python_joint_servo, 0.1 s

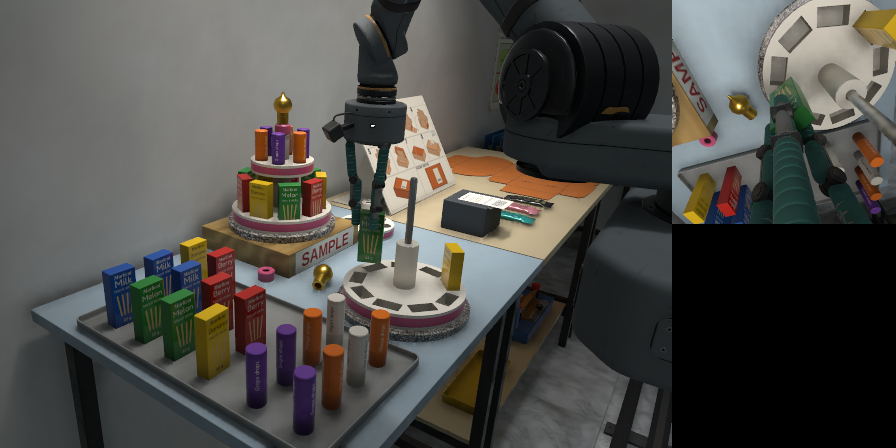R joints -17 50 43 96 -12 48 17, 546 -173 144, 0 0 -100, -89 -46 0, 26. Torso joints 791. Base. Camera 103 573 447, 53 -77 -34, -82 -58 4
arm.servo_j([-0.297, 0.876, 0.759, 1.671, -0.213, 0.832, 0.293])
arm.gripper.move(0.026)
torso.move(0.791)
base.move(0.000, 0.000, 0.000)

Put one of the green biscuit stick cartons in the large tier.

arm.servo_j([-0.275, 0.921, 0.751, 1.679, -0.226, 0.834, 0.393])
arm.gripper.move(0.022)
